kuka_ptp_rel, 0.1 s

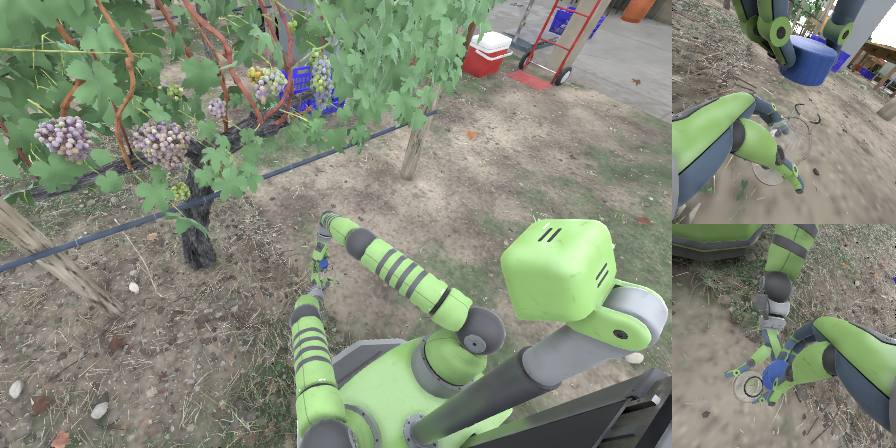R joints -18 91 -54 56 -114 -69 36, 708 -179 199, 8 -21 -97, -38 90 -22, 46, tips 15 10 147, 23 71 144, 6 71 144. L joints -13 116 -4 44 156 34 -118, 689 -217 60, 12 -81 -57, -99 -14 0, 74, tips 15 4 146, 23 -84 144, 6 -87 144. Torso joints 26. Camera 29 299 1438, 51 -40 -76, -56 -83 6

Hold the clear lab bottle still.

R: PTP_REL {A1 0.61, A2 0.34, A3 0.07, A4 -0.08, A5 0.10, A6 0.28, A7 -0.59}
R: GRIP(31.6)
L: GRIP(59.5)
